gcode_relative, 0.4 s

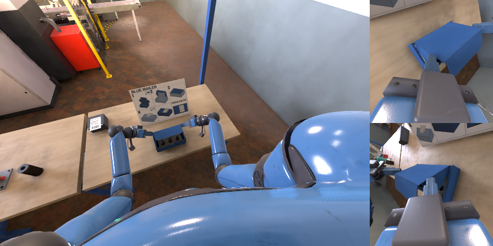R 554 -148 153, 39 73 -57, 39 -69 -61, 0. L 549 78 158, 20 -62 -76, -58 -70 41, 0. Base. Head -17 56. Camera 97 -21 881, 53 -16 -83, -29 -96 0

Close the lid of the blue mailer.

T1 G91 G1 X2.4 Y-12.1 Z0.4 A-0.6 B4.7 C0.4 S0.0
T2 G91 G1 X2.4 Y-0.8 Z1.2 A9.0 B1.4 C-12.0 S0.3
